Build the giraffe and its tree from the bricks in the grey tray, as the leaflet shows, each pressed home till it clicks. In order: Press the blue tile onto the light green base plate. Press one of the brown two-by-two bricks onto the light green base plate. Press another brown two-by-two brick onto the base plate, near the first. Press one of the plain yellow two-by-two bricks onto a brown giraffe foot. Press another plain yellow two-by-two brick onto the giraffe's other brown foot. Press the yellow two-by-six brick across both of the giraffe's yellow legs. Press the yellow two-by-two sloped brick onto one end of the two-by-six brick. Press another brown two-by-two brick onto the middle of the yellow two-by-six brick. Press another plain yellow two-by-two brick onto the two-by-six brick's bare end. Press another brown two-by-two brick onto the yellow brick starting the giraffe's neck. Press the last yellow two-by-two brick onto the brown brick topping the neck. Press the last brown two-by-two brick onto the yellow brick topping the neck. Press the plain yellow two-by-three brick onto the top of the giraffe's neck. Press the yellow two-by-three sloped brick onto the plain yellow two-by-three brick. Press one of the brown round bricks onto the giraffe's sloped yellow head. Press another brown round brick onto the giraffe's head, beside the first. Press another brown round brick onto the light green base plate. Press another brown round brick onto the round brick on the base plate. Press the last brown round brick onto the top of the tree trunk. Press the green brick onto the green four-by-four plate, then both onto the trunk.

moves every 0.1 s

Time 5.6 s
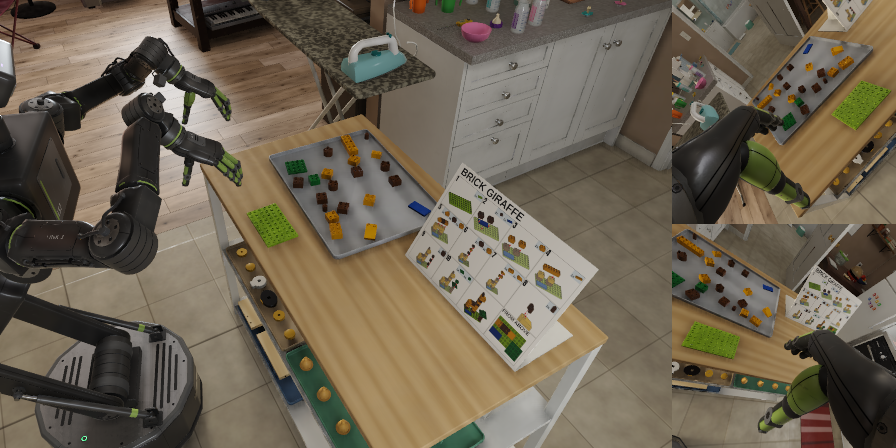C544 R430693492500600500598500520096t515488623i521606624m504606625r487607622l472604602e410666413 L412703571499600500402499481096t515512623i521394624m504394625r487393622l472396602e344694615

R499499499 L499499499
R499496499 L499496499
R499490498e500491500 L499489499e501491500
R499481498e500483500 L499481499e501482500
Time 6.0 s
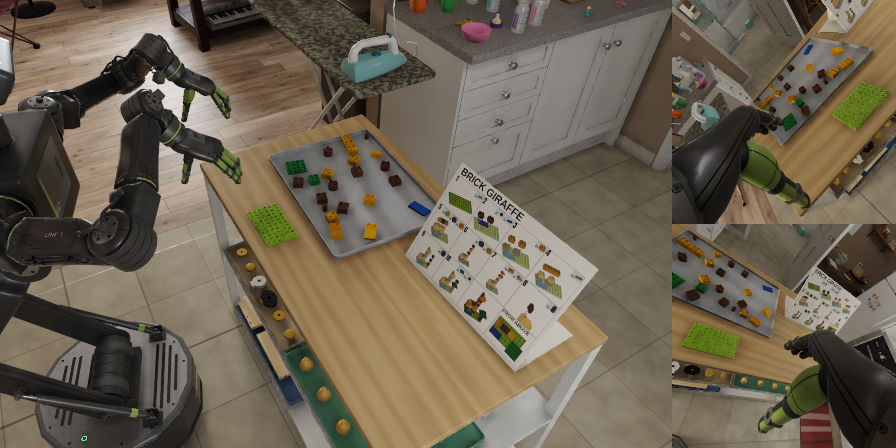C544 R430689492499600500598501520096t515488623i521606624m504606625r487607622l472604602e410664413 L411699571499600500402499481096t515512623i521394624m504394625r487393622l472396602e345693615

R499475499e500478500 L499475499e502478499
R499475499e500478501 L499475498e503479499
R499477499e500479500 L499477498e502479499
R499481499e500481500 L499480499e500480500
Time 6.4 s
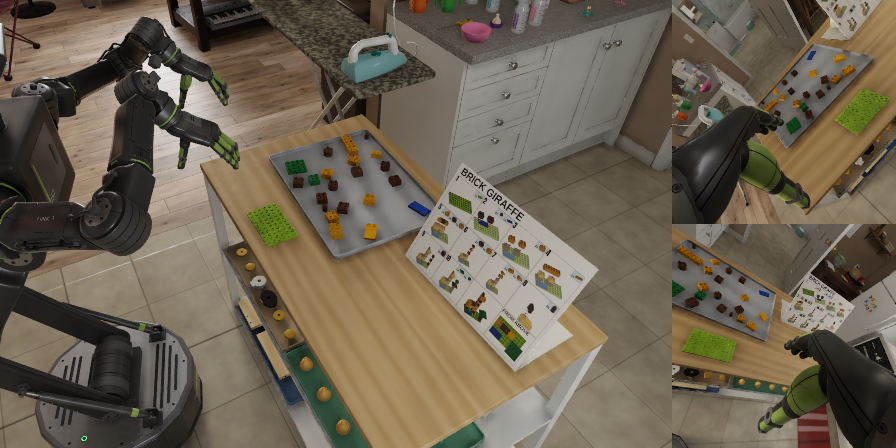C544 R430680492499600500598501520096t515488623i521606624m504606625r487607622l472604602e410654413 L411690571499600500402499481096t515512623i521394624m504394625r487393622l472396602e345683615

R499485499e501484499 L499485499e498483501
Re501491499 L499492499e497490501
hold
hold
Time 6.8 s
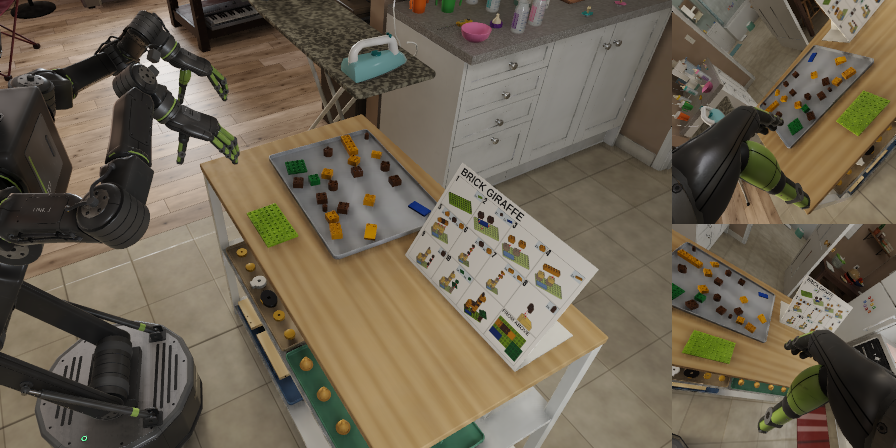C544 R430677492499600500598501520096t515488623i521606624m504606625r487607622l472604602e410650413 L412687571499600500402499481096t515512623i521394624m504394625r487393622l472396602e344678615

hold
hold
hold
B501499505
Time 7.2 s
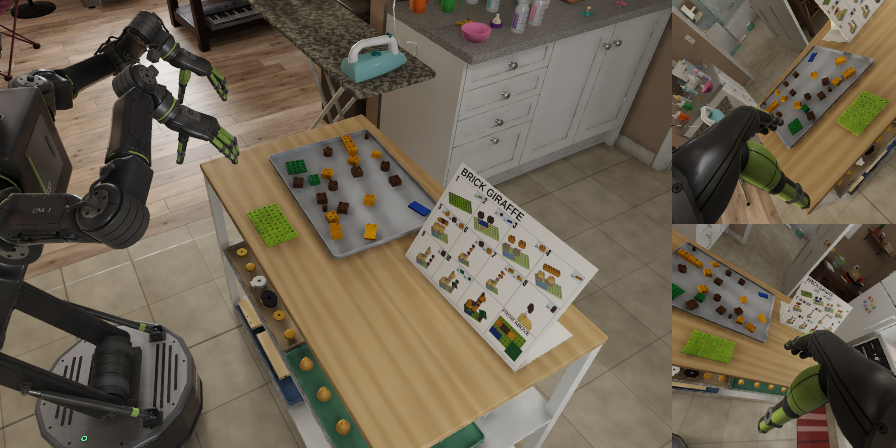C544 R430677492499600500598501520096t515488623i521606624m504606625r487607622l472604602e410650413 L411687571499600500402499481096t515512623i521394624m504394625r487393622l472396602e344678615

B504496514
B507493524
B510491532
B513488541
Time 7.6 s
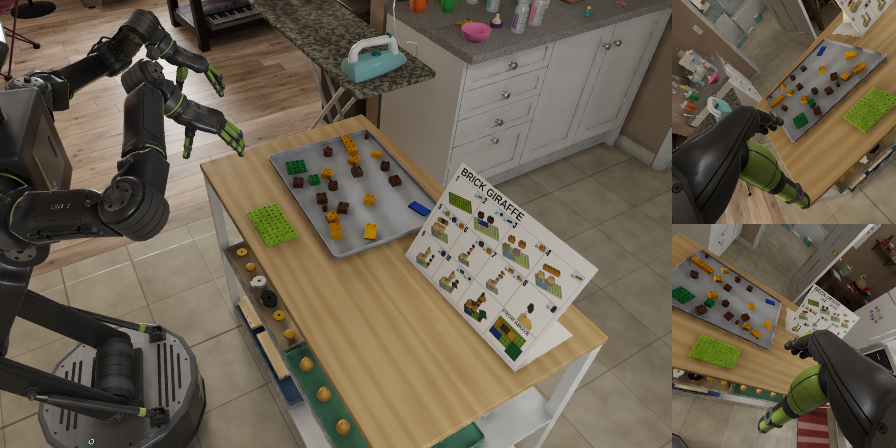C544 R433677499499600500596501528096t515488623i521606624m504606625r487607622l472604602e418650417 L408687576499600500404499473096t515512623i521394624m504394625r487393622l472396602e339678614

B516486550
B518484557
B520483563
L499499499 B522482569
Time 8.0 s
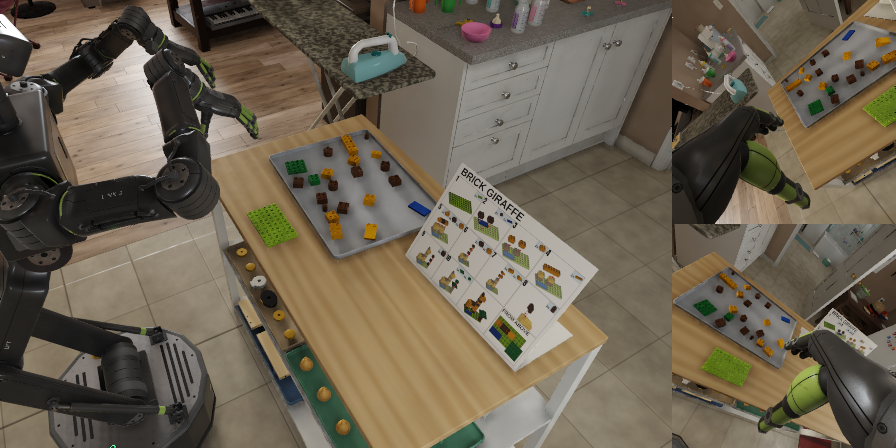C544 R438677515499600500589501545096t515488623i521606624m504606625r487607622l472604602e437650431 L400687586499600500410499456096t515512623i521394624m504394625r487393622l472396602e326678612

B524481573
B525479576
B525479578
B525479580
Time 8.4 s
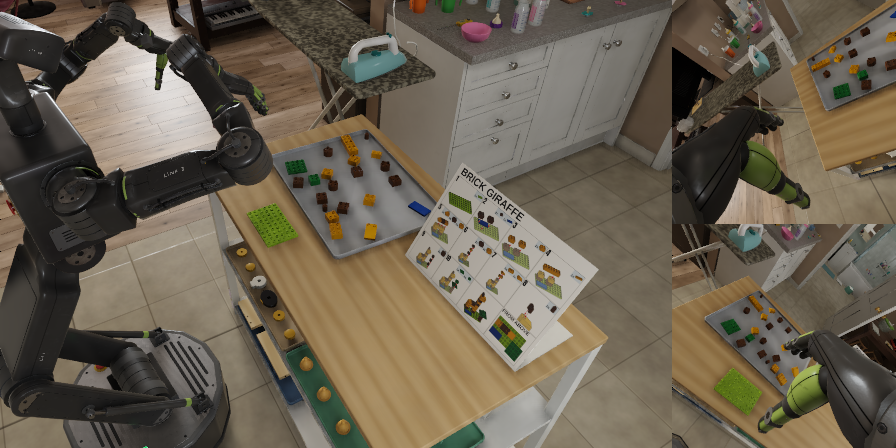C544 R441677537499600500576501565096t515488623i521606624m504606625r487607622l472604602e459650455 L387687597499600500423499436096t515512623i521394624m504394625r487393622l472396602e309678605

B525479580
B525479578
B524480575
B523481571
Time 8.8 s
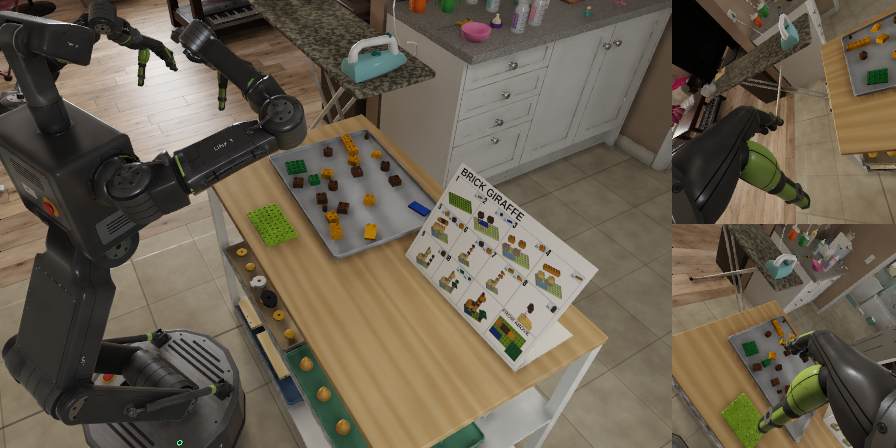C544 R438677559500600500559501581096t515488623i521606624m504606625r487607622l472604602e475650484 L371687605499600500441499420096t515512623i521394624m504394625r487393622l472396602e293678593

B521482566
B519484561
B517486554
B514487546
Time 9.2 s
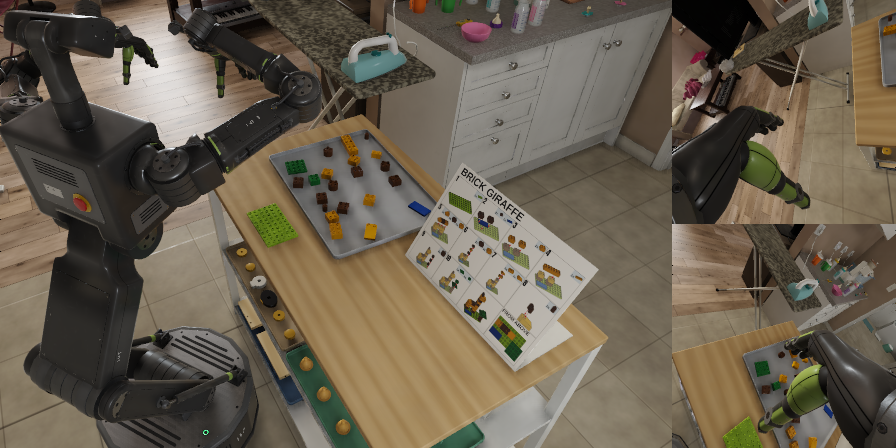C544 R433677575500600499543501590096t515488623i521606624m504606625r487607622l472604602e483650509 L359687608500600500456499410096t515512623i521394624m504394625r487393622l472396602e284678582

B511489538
B509492528
B506495519
B503497510
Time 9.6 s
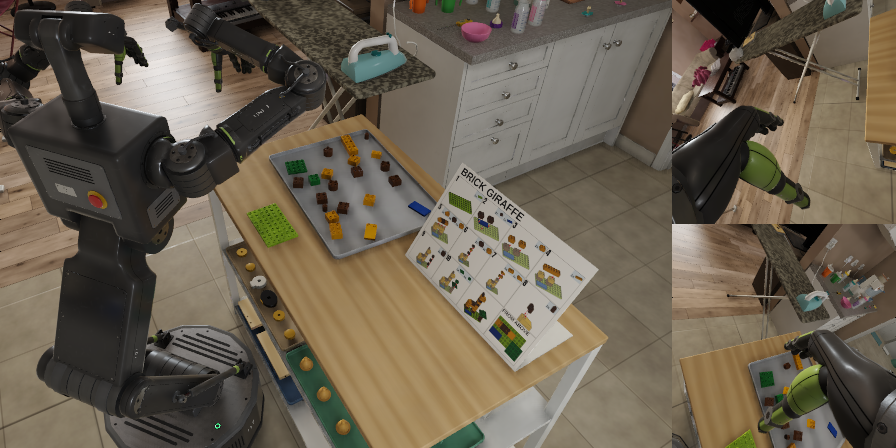C544 R430677581500600499537501593096t515488623i521606624m504606625r487607622l472604602e485650521 L353687609500600500463499407096t515512623i521394624m504394625r487393622l472396602e280678576

hold
hold
hold
R501499499
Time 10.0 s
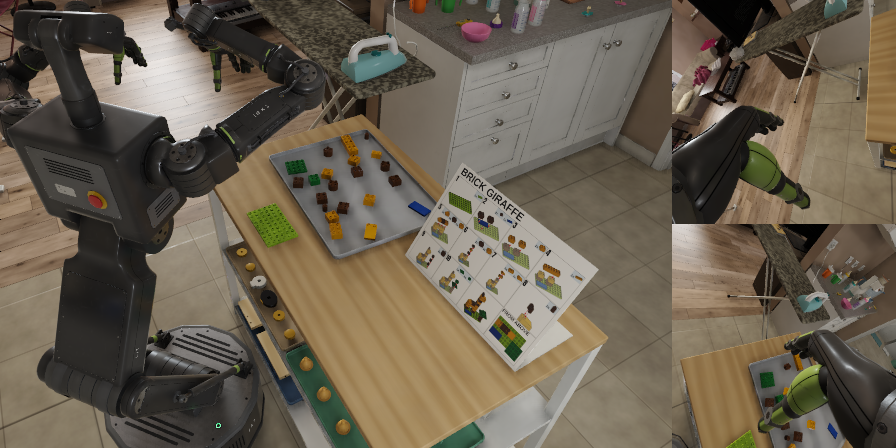C544 R429677581500600500536500593096t515488623i521606624m504606625r487607622l472604602e485650522 L353687609500600500463499407096t515512623i521394624m504394625r487393622l472396602e279678576

hold
hold
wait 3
Ri499500500m500491500r500498500
Ri497500500m500470494r500475500l501490505
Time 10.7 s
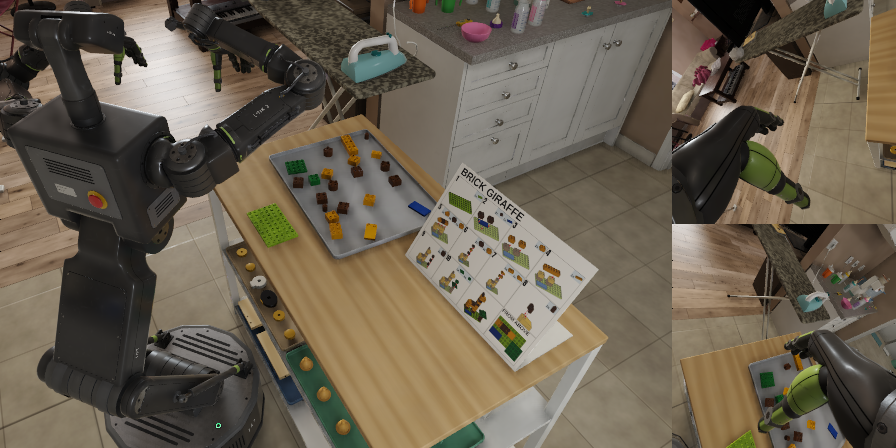C544 R429677581500600499536501593096t515488623i521606624m504604625r487606622l472604602e485650522 L353687609500600499463499407096t515512623i521394624m504394625r487393622l472396602e280678576

Ri495500500m501447474r501445484l504460505
Ri495500500m502450453r502441459l507438483
Rm502471457r502463446l506449456
Rm501491476r501488463l503477457
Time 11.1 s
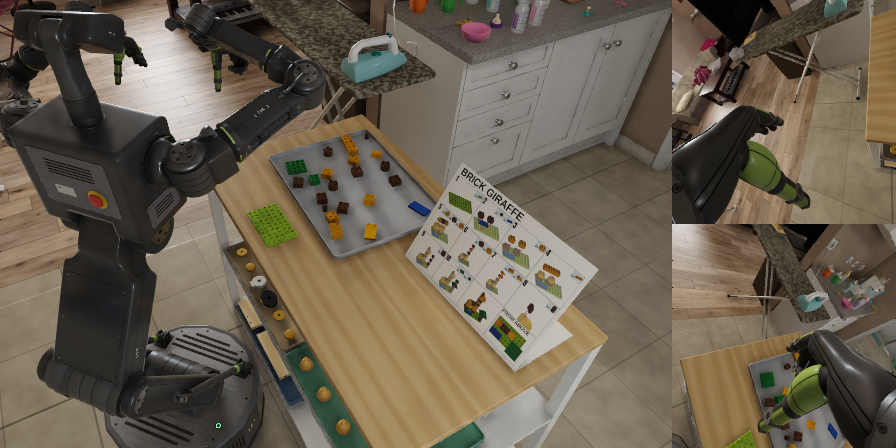C544 R429677581500600499536501593073t515488623i516605624m505547589r489544593l477549598e485650522 L353687609500600499463499407096t515512623i521394624m504394625r487393622l472396602e280678576

Rr501499485l500498474
Rm500500498r501500496l500500494
Rm500500499l501500498
Rr500500499l501500498
hold
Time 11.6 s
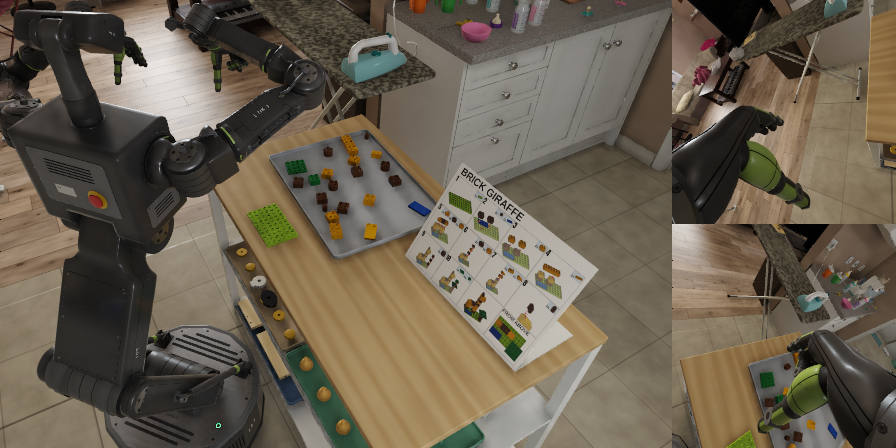C544 R429677581500600499536501593072t515488623i515605624m506544574r490540566l479539560e485650522 L353687609500600499463499407096t515512623i521394624m504394625r487393622l472396602e280678576

hold
Rl500500499
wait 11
R511505498496509509500t500510501i500484501
R522510498491518520500t500512501i500483498
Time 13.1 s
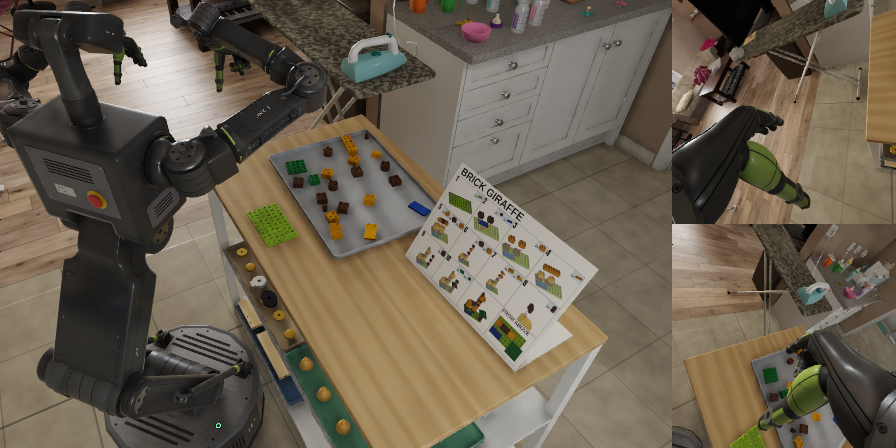C544 R432678581490599495544509589061t515493624i515595625m506544574r490540566l479539560e486651521 L352687609500600500463499407096t515512623i521394624m504394625r487393622l472396602e280678576

R531515498489524526500t500513501i500485495
R535517498488529529500t500510497i501487483
R536517498487532532500t500511490i501489485
R534517498487533533500t501513483i500497492
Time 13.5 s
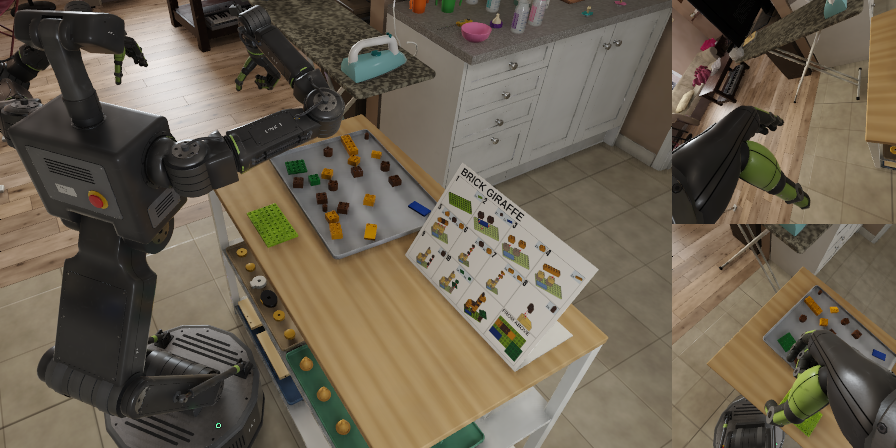C544 R443684581449586492564544563039t515507621i516578610m506544574r490540566l479539560e495662512 L353687609500600499463499407096t515512623i521394624m504394625r487393622l472396602e280678576

R532517498488534533500i500498498
R531516498489535533500t499503499i500497499
R529515499488536533500t499506504i501490496m500500497r500500498l500501498
R527516500488536533500t500501498i500499499m501500500r499500500l500501500
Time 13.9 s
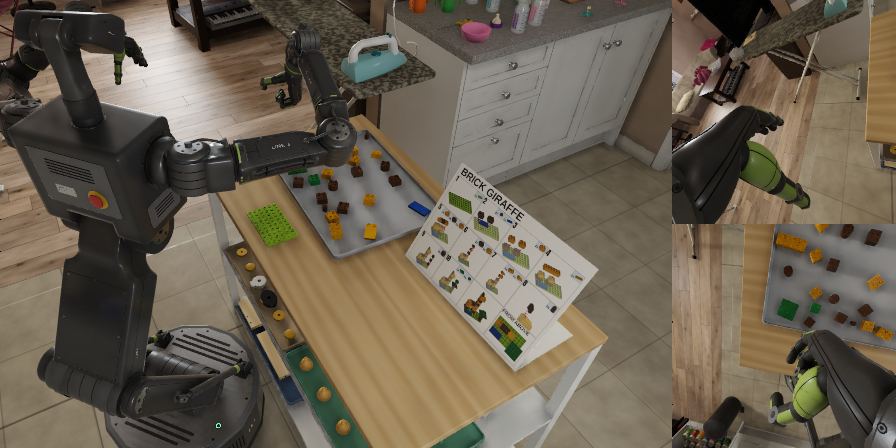C544 R455690582415550517552583518028t516516613i516574607m506544574r490540566l479539559e501673499 L353687609500600500463499407096t515512623i521394624m504394625r487393622l472396602e279678576

R524516501488536533500t500505495i500497499m500500499r500500499l500500499
R523516502488536533500t500499495i499505502m500500502r500500501l500500501
R522517502487535533500e505514472
R521517502486535533500m500500501e504510472
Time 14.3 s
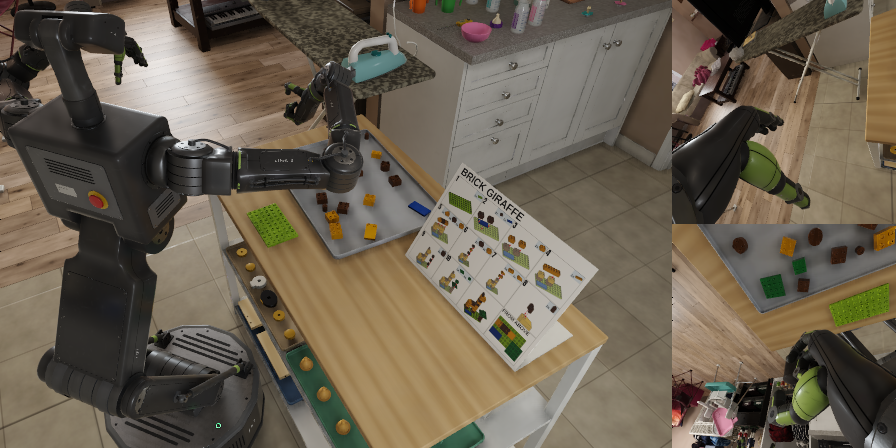C544 R467697585423510563496598480027t516518607i516576608m506544574r490540566l478539559e504681486 L353687609500600500463499407096t515512623i521394624m504394625r487393622l472396602e279678576

R520518502485535533500i500501500
R519518502485534533500
R519518501486533533500
R519518501486533534500
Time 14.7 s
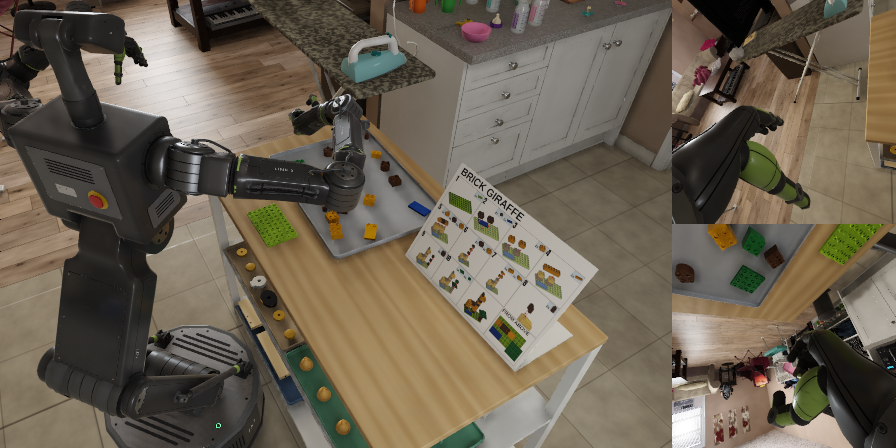C544 R478705588464499593437574477027t516517607i516576608m506544574r490540566l478539559e505685475 L353687609499600500463499407096t515512623i521394624m504394625r487393622l472396602e280678576

R520519500486533535500
R521519499486532535500
R522520498487532535500
R524520498488532534500
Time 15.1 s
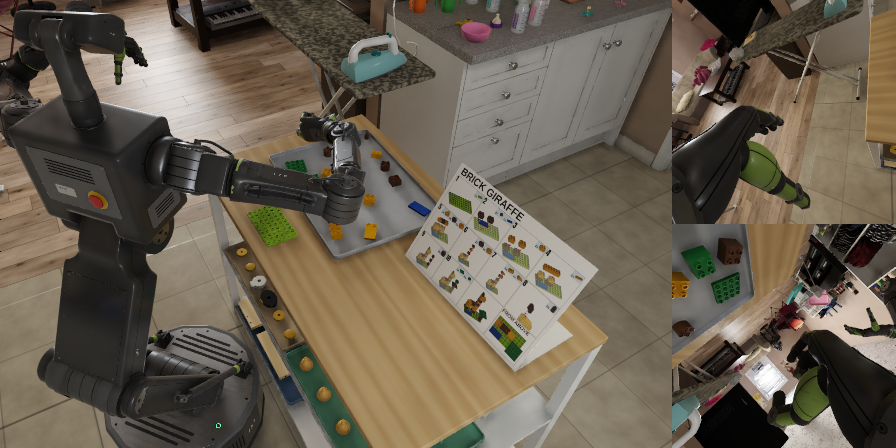C544 R490715588511513599404527507027t516517607i516576608m506544574r490540566l478539559e505687467 L353687609499600500463499407096t515512623i521394624m504394625r487393622l472396602e280678576

R527519497490532534500
R530520496491533533500
R535520494492533532500
R539519492494534530500
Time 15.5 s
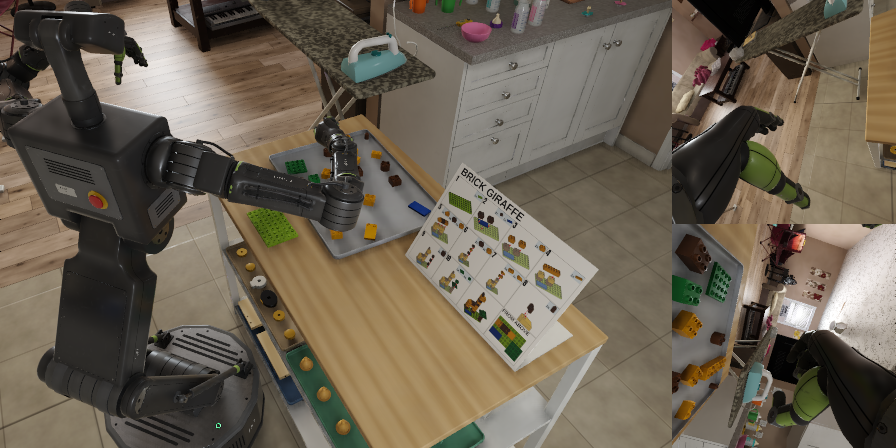C544 R506725586543541580417483553027t516517607i516576608m506544574r490540566l478539559e504688463 L353687609499600500463499407096t515512623i521394624m504394625r487393622l472396602e280678576

R543519489495535528500
R546519486496536526500
R551519483496536524500
R554518480496536522500
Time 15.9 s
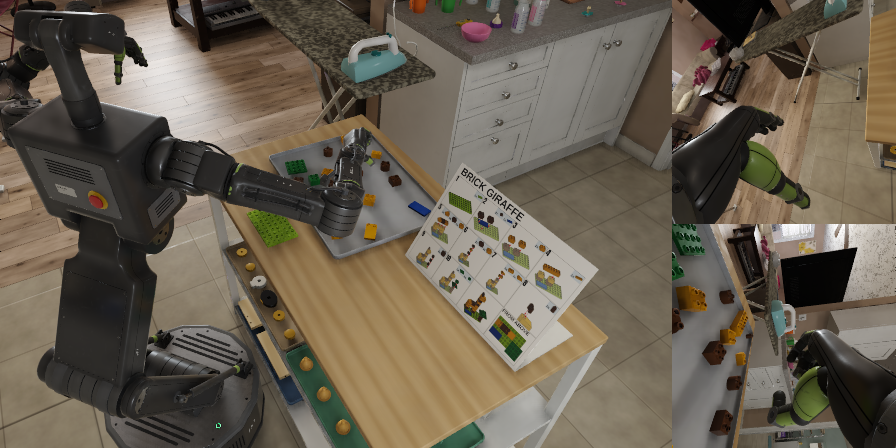C544 R528736578557567548468464588027t516517607i516576608m506544574r490540566l478539559e503690461 L353687609499600500463499407096t515512623i521394624m504394625r487393622l472396602e280678576

R556516476496536521500
R556515473496536520500
R554514469496535521500
R551514466495534523500
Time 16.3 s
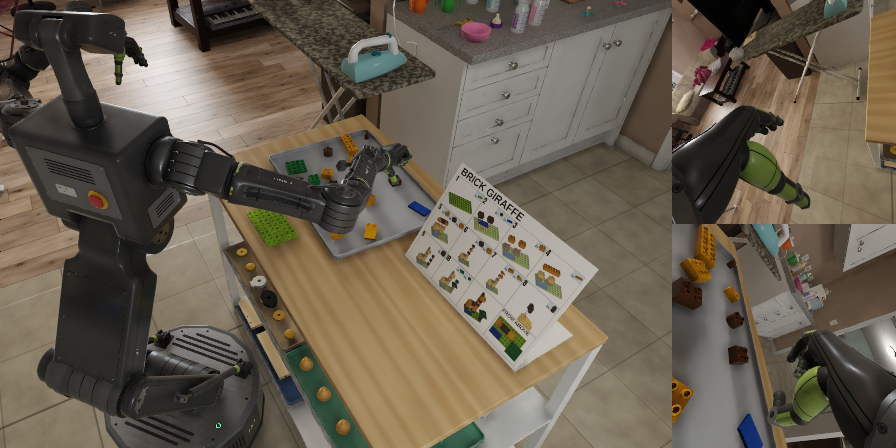C544 R549744566550585517523468592027t516517607i516576608m506544574r490540566l478539559e504690463 L353687609499600500463499407096t515512623i521394624m504394625r487393622l472396602e280678576

R543513464496531526500
R532513466497527529500
R519511473499521528500
R508510483502515524500
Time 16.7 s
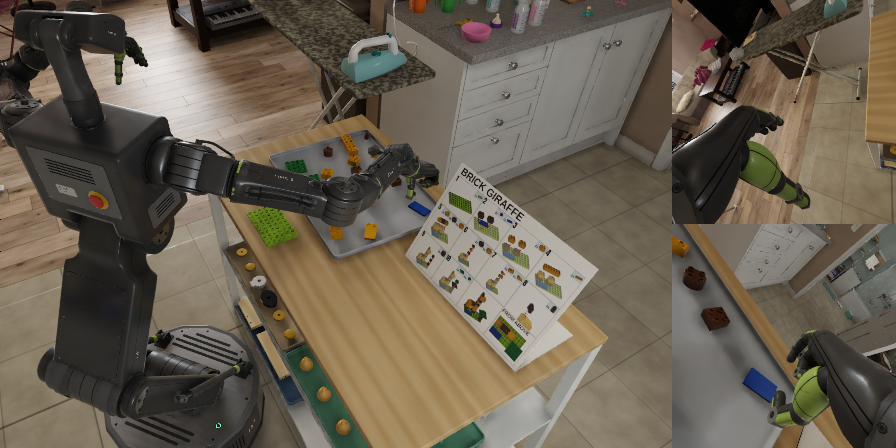C544 R563752550508600499568495573027t516517607i516576608m506544574r490540566l478539559e504689468 L353686608499600500463499407096t515512623i521394624m504394625r487393622l472396602e280678576

R502516491502508514500
R499523497
R498522499
R499515500
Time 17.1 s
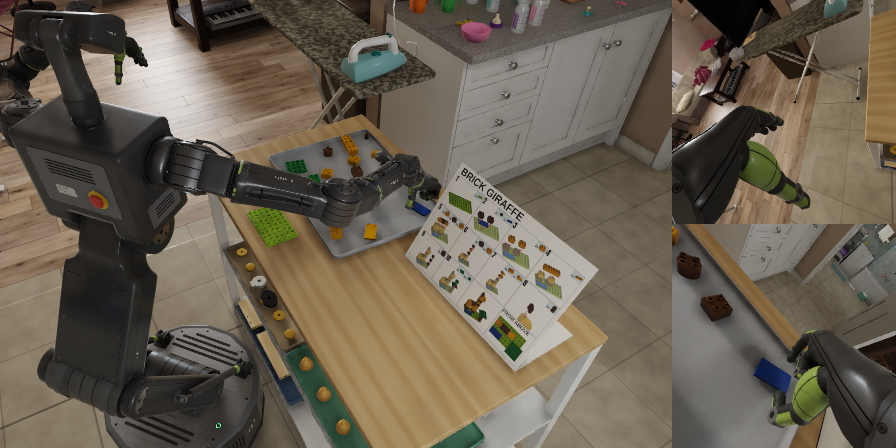C544 R563761549500600500572500570027t516517607i516576608m506544574r490540566l478539559e503693471 L353687609499600500463499407096t515512623i521394624m504394625r487393622l472396602e280678576

R499507499
R499501499500500500500
hold
hold
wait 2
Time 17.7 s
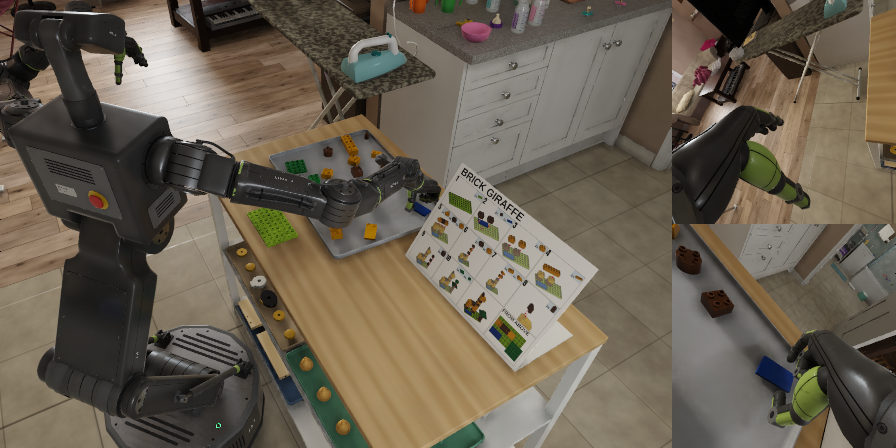C544 R563762549500600500572500570027t516517607i516576608m506544574r490540566l478539559e503694472 L353686609499600500463499407096t515512623i521394624m504394625r487393622l472396602e280678576

R498497500
R498496500
hold
hold
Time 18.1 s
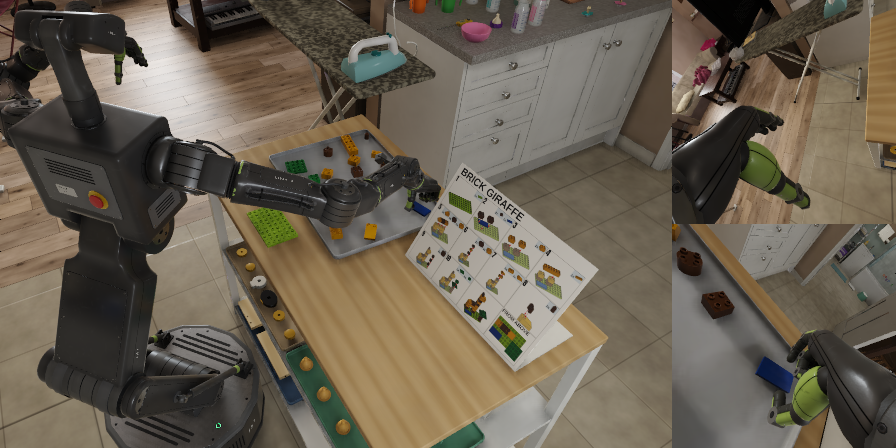C544 R563762549500600500572500570027t516517607i516576608m506544574r490540566l478539559e503694472 L353687609499600500463499407096t515512623i521394624m504394625r487393622l472396602e280678576

hold
R500504501
R501509503
R501512503
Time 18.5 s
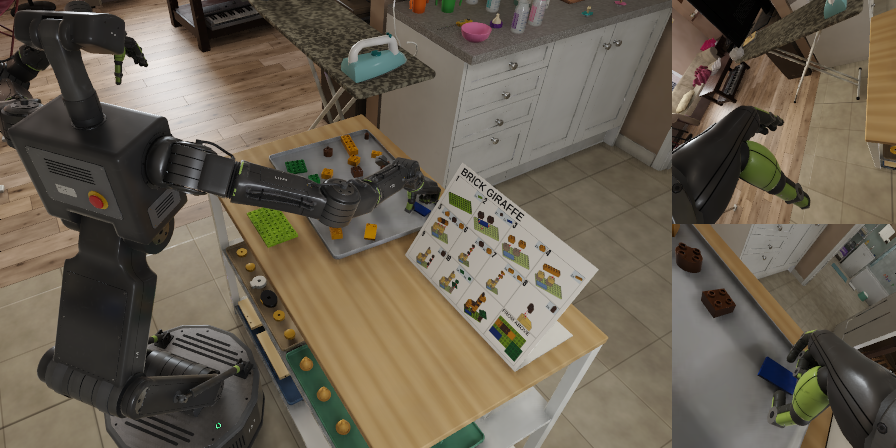C544 R563764550500600500572500570027t516517607i516576608m506544574r490540566l478539559e502696474 L353686608499600500463499407096t515512623i521394624m504394625r487393622l472396602e280678576

R500513501
R499511499
R499506499
hold
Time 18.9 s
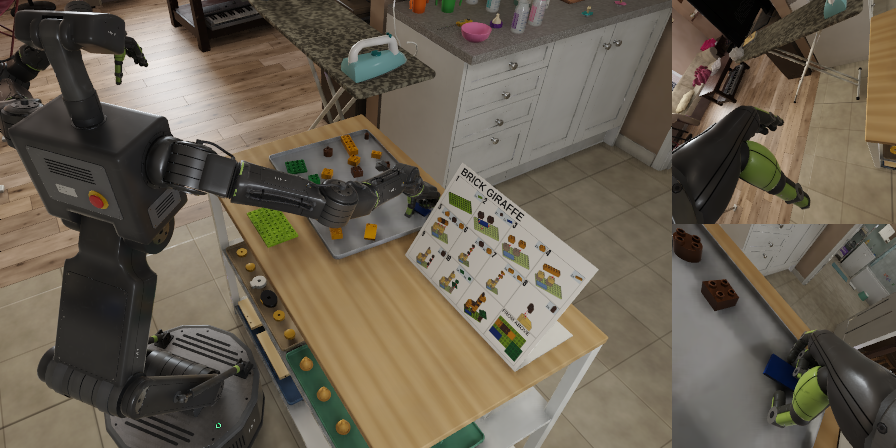C544 R564769551500600500572500570027t516517607i516576608m506544574r490540566l478539559e501698476 L353686608499600500463499407096t515512623i521394624m504394625r487393622l472396602e280678576

hold
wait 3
R499501499
R499503499
Ri500501500
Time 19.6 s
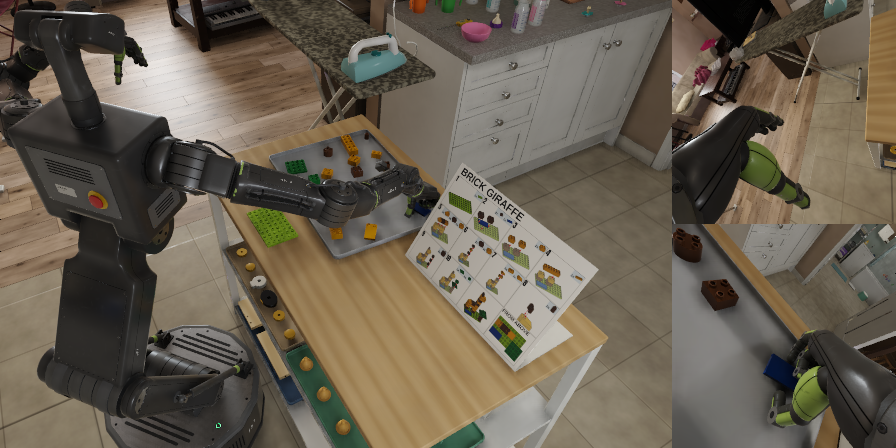C544 R564769551500600501572500570027t516517607i516576607m506544574r490540566l478539559e501698477 L353686608499600500463499407096t515512623i521394624m504394625r487393622l472396602e280678576

R499503499
hold
hold
R499501499
R499499499i500501501
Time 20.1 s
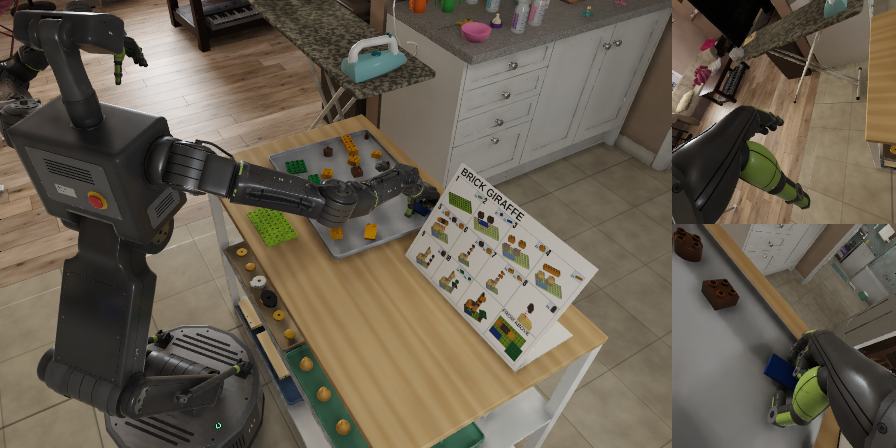C544 R564769551500600500572500570027t516518607i516576607m506544574r490540566l478539559e501698477 L353687609499600500463499407096t515512623i521394624m504394625r487393622l472396602e280678576

R499498499t502512500i501489501
hold
R499499499t501506500i500497500
R499500499t500499499i500501499m500500499r500500499l500500499
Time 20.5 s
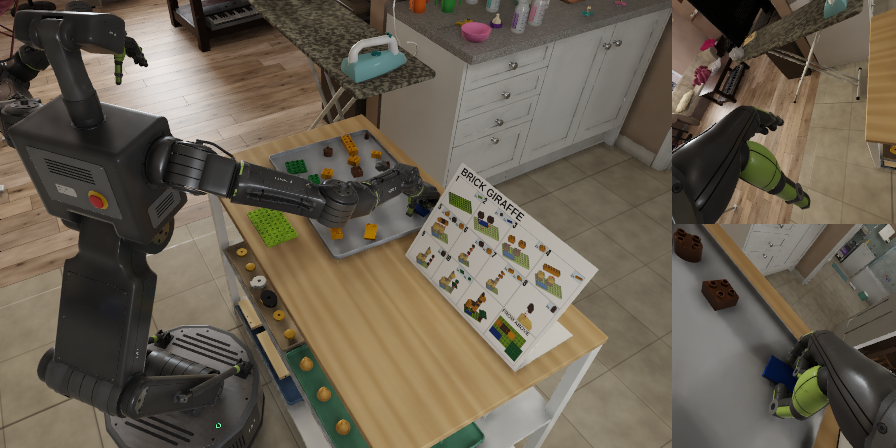C544 R564769551500600500572500570015t517526607i517569608m506544574r490540566l478539559e501698476 L353687609499600500463499407096t515512623i521394624m504394625r487393622l472396602e280678576

Rt500501498i501498498m500500497r500500497l500500497
Rt500503498i501496498l501500497
Rm500500497r500500497
Rt500505499i500495499m500500497r500500497l501501498
Rm500500497l501501498
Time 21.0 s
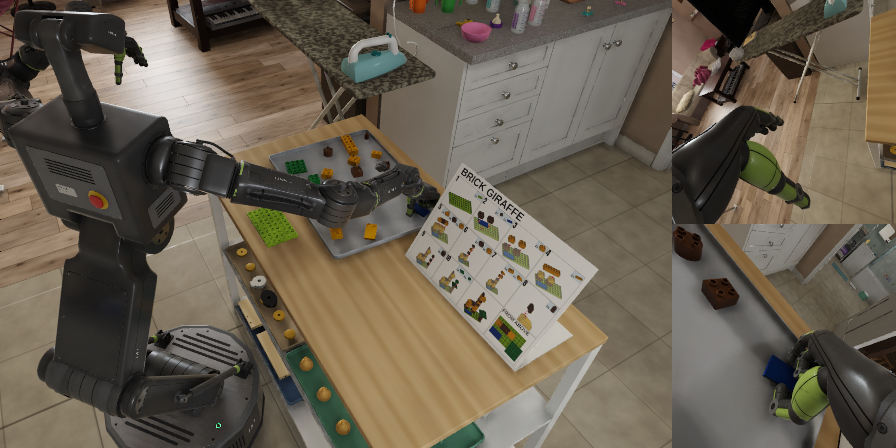C544 R564769550500600500572500570015t517526606i517569606m506544571r490540563l479540556e501698476 L353687609499600500463499407096t515512623i521394624m504394625r487393622l472396602e280678576

Rm500500497r500500497l500500498
Rt501506499i501494499m500500497r500500497l500500498
R499497499m500500497l500500498
R499494499m500500497r500501498l500501498
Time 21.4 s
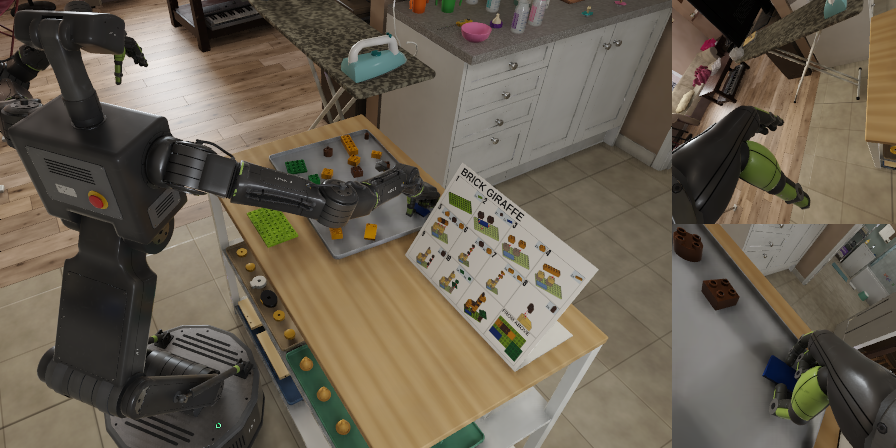C544 R564769551500600500572500570015t517526606i517569607m506544567r490540559l479540554e501698476 L353687609499600500463499407096t515512623i521394624m504394625r487393622l472396602e280678576

R500491500
R500488500t500506498m500501498r500501498l500501498
R499482500
R498473500500499499500
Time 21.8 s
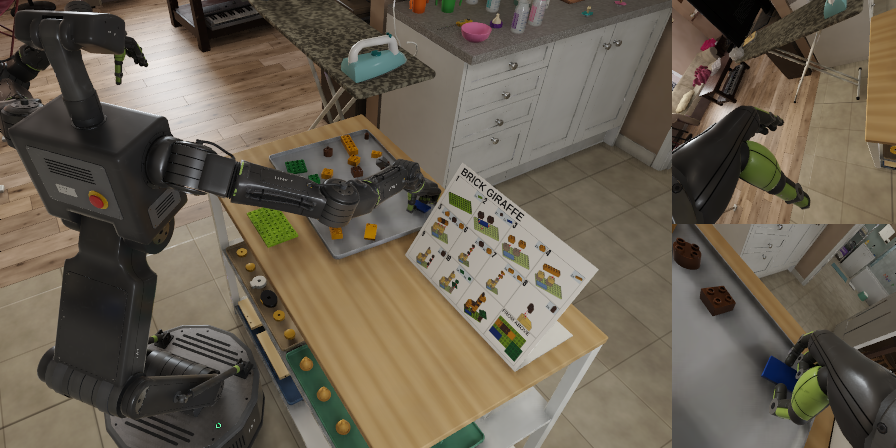C544 R564766550500600500572500570015t517526607i517568608m506544564r490541557l478541551e502696475 L353687609499600500463499407096t515512623i521394624m504394625r487393622l472396602e280678576

R488467502500494500500m500501499r499502499
R469467505500484500500
R454473507499475500500
R445485509499470501500
